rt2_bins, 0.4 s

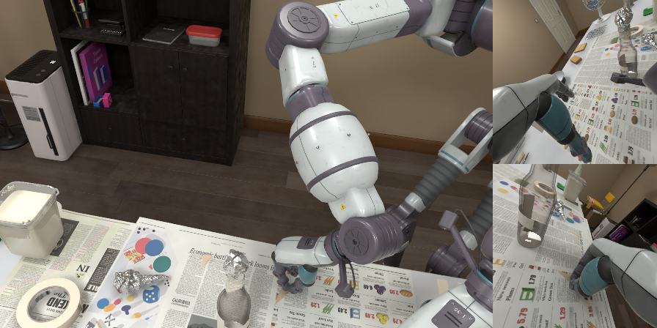R 738 -10 22, 0 1 -100, 38 -93 -1, 0, tips 21 50 153, 25 66 154, 9 54 87. L 764 248 174, 0 0 -100, -100 0 0, 119, tips 21 13 152, 30 -130 154, 6 -130 154. Camera 1120 289 766, -47 -60 -65, -81 58 5

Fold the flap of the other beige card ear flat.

0 128 128 135 128 128 128 254 128 126 129 128 130 128 128 129 125 128 128 128 128 128 128 0 128 128 128 128 128 128 128 128 128
